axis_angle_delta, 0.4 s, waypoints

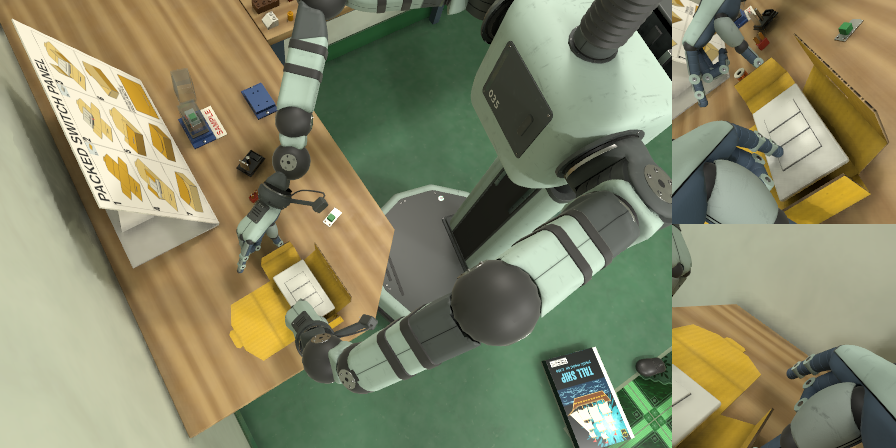R 575 35 50, 11 45 -89, 90 33 27, 60, tips 12 -10 103, 13 89 104, 5 37 62, -9 34 55. L 509 187 41, -24 4 -97, -41 90 14, 59, tips 12 11 103, 13 -85 105, 5 -37 63, -8 -34 56. Base. Camera 568 332 947, -16 -33 -93, -95 31 5

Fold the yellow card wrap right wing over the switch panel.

right position: -0.5 1.0 1.9; rotation: 0.11 0.13 -0.99 22.8; gripper: 6.1; thumb: 0.1 0.0 0.0; middle: 0.0 0.0 0.0; ring: 0.0 0.0 0.0
left position: -0.4 0.5 -1.2; rotation: 0.79 0.61 0.11 2.8; gripper: 4.5; thumb: 0.0 0.0 0.0; index: -0.1 1.1 0.2; middle: 0.0 0.0 0.0; ring: 0.0 0.0 0.0
base: 0.0 0.0 0.0
